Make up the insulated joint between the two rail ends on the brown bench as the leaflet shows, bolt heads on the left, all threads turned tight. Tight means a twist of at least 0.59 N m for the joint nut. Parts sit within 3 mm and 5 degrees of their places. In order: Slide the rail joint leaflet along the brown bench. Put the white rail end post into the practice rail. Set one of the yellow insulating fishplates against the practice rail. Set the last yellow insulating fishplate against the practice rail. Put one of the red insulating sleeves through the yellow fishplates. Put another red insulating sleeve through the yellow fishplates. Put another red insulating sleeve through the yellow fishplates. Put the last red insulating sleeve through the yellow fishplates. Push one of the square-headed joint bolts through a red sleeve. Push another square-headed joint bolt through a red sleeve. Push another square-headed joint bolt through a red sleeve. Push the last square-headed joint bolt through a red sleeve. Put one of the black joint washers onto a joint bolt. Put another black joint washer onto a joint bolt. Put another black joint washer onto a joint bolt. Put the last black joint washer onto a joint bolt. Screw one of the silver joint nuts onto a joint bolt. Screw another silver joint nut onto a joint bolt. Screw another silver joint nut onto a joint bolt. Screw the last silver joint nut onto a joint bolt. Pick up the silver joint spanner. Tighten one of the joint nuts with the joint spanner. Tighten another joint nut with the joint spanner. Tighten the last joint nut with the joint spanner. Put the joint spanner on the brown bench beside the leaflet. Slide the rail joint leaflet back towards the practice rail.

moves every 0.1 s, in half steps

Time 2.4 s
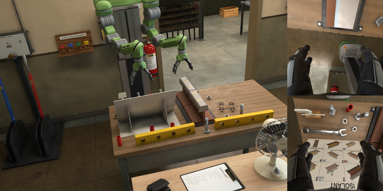C529 R471708676500600500597500524126t518426647i518574647m482574647r482426647e436662743 L553730751500600500403500476126t518574647i518426647m482426647r482574647e510682814

R498498502 L498498502
R480496484491496505500t500506500i500494500m500494500r500506500
R452490457478488516500t500512500i500489500m500489500r500511500
R428484432467480525500t500511500i500489500m500489500r500511500
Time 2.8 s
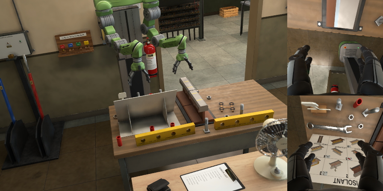C529 R465707669493599491595509529114t518435647i518565647m482565647r482435647e436662743 L553730751500600500403500476126t518574647i518426647m482426647r482574647e510682814

R419476422463478530500t500509499i500490499m500490499r500510499
R414468415462476534500t500506500i500489500m500489500r500511500
R409456410460476540500t500505500i500489500m500489500r500511500
R405440408459476546500t500505500i500488500m500488500r500512500
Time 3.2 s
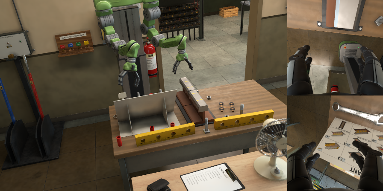C529 R450701653476591467585536538095t518443647i518553647m482553647r482447647e433663742 L553730751500600500403500476126t518574647i518426647m482426647r482574647e510682814

R404426412459474550500t500507500i500489500m500489500r500511500
R406410414458474556500t500508500i500489500m500489500r500511500
R408398420460474562500t500508500i500488500m500488500r500512500
R417382427461474568500t500509500i500488500m500488500r500512500
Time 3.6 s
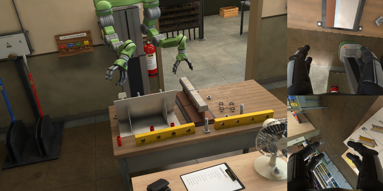C529 R428681632453560436552578535068t518454647i518538647m482538647r482462647e430665742 L553730751500600500403500476126t518574647i518426647m482426647r482574647e510682814

R424370434464474575500t500509500i500495500m500495500r500505500
R439360444466474581500t500509500i500495500m500495500r500505500
R452354453469476585500t500511500
R472354463473476588500t500504499i500491498m500491498r500509498
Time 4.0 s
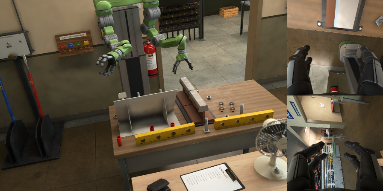C529 R416652620445515418496598521050t518466647i518532647m482532647r482468647e427667741 L553730751500600500403500476126t518574647i518426647m482426647r482574647e510682814

R489356473475478590500t500516496i500474492m500474492r500526492
R508366481478478594500t500501500i500499500m500499500r500501500
R523380486484480597500t500500501i500508502m500508502r500492502
R541398492488482597500
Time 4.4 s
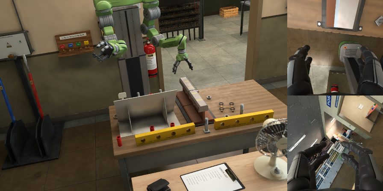C529 R419624615461473412436576505041t518470646i518527646m482527646r482473646e424668741 L553730751500600500403500476126t518574647i518426647m482426647r482574647e510682814

R553416495490482598500
R563440496494482598500
R566464499498484596500
R568486501501484595500
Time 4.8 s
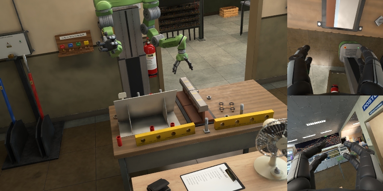C529 R433613614496457410402520495045t518470646i518530646m482530646r482470646e420667741 L553730751500600500403500476126t518574647i518426647m482426647r482574647e510682814

R566506501503484593500
R560528502505482591500
R554544505507482587500
R543562510510480583500
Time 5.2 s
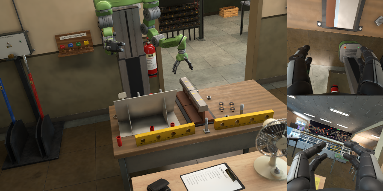C529 R446620614530468410410460484045t518470646i518530646m482530646r482470646e416659744 L553730751500600500403500476126t518574647i518426647m482426647r482574647e510682814

R537572514512480582500
R524582519514480578500
R516588522515478574500
R503592528515476572500e482492502
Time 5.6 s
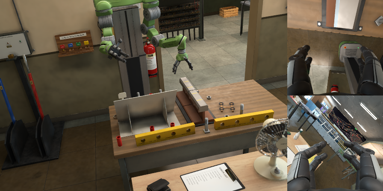C529 R452638618552499414445422468045t518470646i518530646m482530646r482470646e412654747 L553730751500600500403500476126t518574647i518426647m482426647r482574647e510682814

R495592534515476570500e484506498 Le502500498
R482592538515476566500e484504500
R475592544516474564500e486496501
R465588549516474562500e486490501
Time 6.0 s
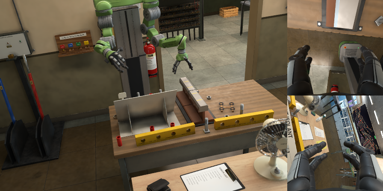C529 R448658626558532425491411455045t518470646i518530646m482530646r482470646e409655748 L553730751500600500403500476126t518574647i518426647m482426647r482574647e510682814

R457586552518474560500
R446582553518474560500
R440578556518474558500e488502497
R432572557518474556500e488502499
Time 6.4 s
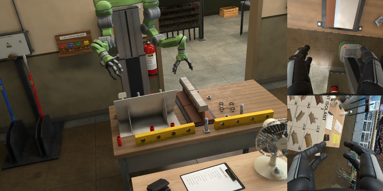C529 R439674635552559439530420448045t518470646i518530646m482530646r482470646e406654749 L553730751500600500403500476126t518574647i518426647m482426647r482574647e510682814

R426566557521476552500e488496499
R420556556521476550500e490488499
R416554558521478550500
R412544557521480548500
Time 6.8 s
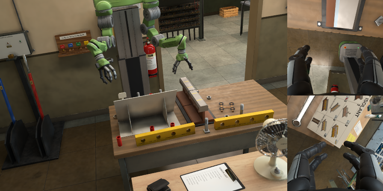C529 R420688648532584457567448447045t518470646i518530646m482530646r482470646e403654750 L553730751500600500403500476126t518574647i518426647m482426647r482574647e510682814

R412538557521482546500
R412528555522482544500
R414522552522484540500e492504495 Le500498498
R436514540517490530500e494506495
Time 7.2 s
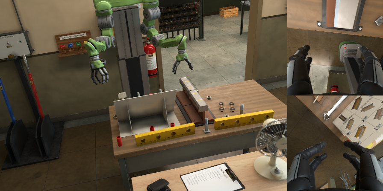C529 R401695659510596472584477451045t518470646i518530646m482530646r482470646e402654751 L553730751500600500403500476126t518574647i518426647m482426647r482574647e510682814

R468506521509496515500e500504496
Re501500494 Le502498498
R500498502502500502500
R502498502
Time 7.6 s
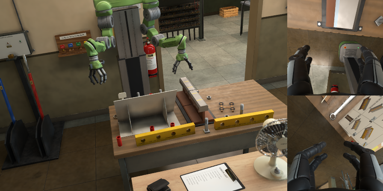C529 R399695660506597475585482451045t518470646i518530646m482530646r482470646e401654751 L553730751500600500403500476126t518574647i518426647m482426647r482574647e510681814

hold
R502504502e500498498 L500506502e502512498
R500518502 L500518502e502526498
R500532502e500536498 L500532502e500536498
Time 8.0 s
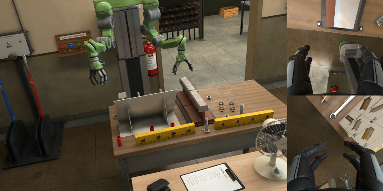C529 R399698660506597475585482451045t518470646i518530646m482530646r482470646e402655751 L553732751500600500403500476126t518574647i518426647m482426647r482574647e510684814

R500538502e500546498 L500538502e500540498
R500532502e500524496 L500532502e500534498
Re500520498 L500516502
Re500510498 Le500504500
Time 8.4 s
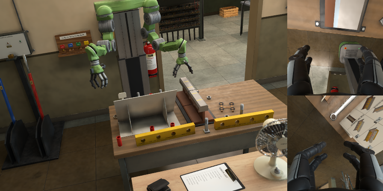C529 R399703660506597475585482451045t518470646i518530646m482530646r482470646e402661751 L553738751500600500403500475126t518574647i518426647m482426647r482574647e510690814

hold
hold
hold
R534496499504508498500t500502500i500498500m500498500r500502500 L528482499496510500500
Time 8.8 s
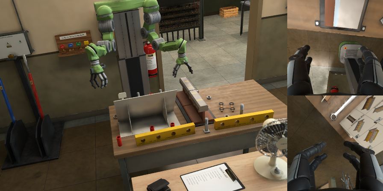C529 R399703660506597475585482451045t518470646i518530646m482530646r482470646e402662751 L553738751500600500403500476126t518574647i518426647m482426647r482574647e510690814

R573490497508520497500t500505500i500495500m500495500r500505500e530492481 L559464496492522497500e513494489
R607482495513536495500e548486467 L587446493488536495500e541490470
R623480494519548494500t500504499i500494499m500494499r500506499 L601440492487548493500e552492467
R633478493521558494500t500512497i500483495m500483495r500517495 L609432493483558490500e560490468
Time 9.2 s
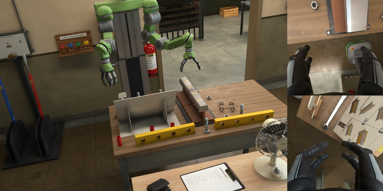C529 R418700659504598482571485432035t518474646i518525646m482525646r482475646e410658745 L568728749502600493400502499126t518574647i518426647m482426647r482574647e517688809

R633478493522562496500t500503499i500496499m500496499r500504499 L609432495481562488500e563488472
R629478493520560498500t500497502i500504502m500504502r500496502 L607432497483560484500
R623476494518554500500t500494502 L601432494485554484500
R605482496512542501500 L585442494487540487500
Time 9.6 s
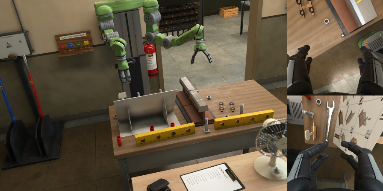C529 R448696658500600498533498406032t518476647i518524647m482524647r482476647e424644734 L593713747505597478410514542126t518574647i518426647m482426647r482574647e531684803

R579486498508528501500i500502500m500502500r500498500 L563456496491526489500
R540492500502514498500 L532476501497512494500
Re512546485 L508488503
hold
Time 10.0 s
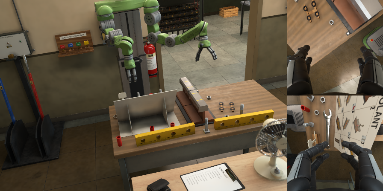C529 R456695657500600500525500403034t518475647i518525646m482525646r482475646e430639730 L600709747506597475415518549126t518574647i518426647m482426647r482574647e538681802

R494498503
hold
R500500502500500500500
B501502500
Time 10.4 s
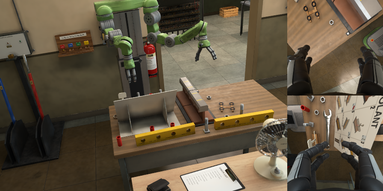C529 R456695657500600500525500403034t518475647i518525646m482525646r482475646e430639730 L599709747506597475415518549126t518574647i518426647m482426647r482574647e537681802

B506509498
B512520496
B519531494
B525540493
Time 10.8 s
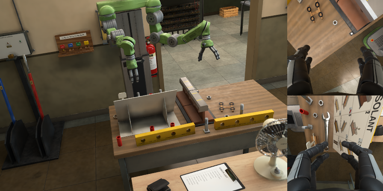C529 R462695654501600500524500403034t518475647i518525646m482525646r482475646e437639728 L607708742507597475415519550126t518574647i518426647m482426647r482574647e545681798

B530547492
B534553491
B536558490
B537559490
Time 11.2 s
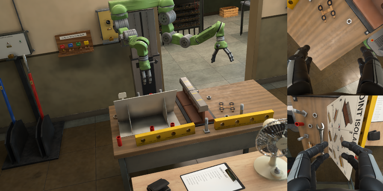C529 R484695645500600500521500402034t518475647i518525646m482525646r482475646e458639720 L631709729506597475416518552126t518574647i518426647m482426647r482574647e568681788

L496496504 B536558490
B535556490
B532551491
B528545492
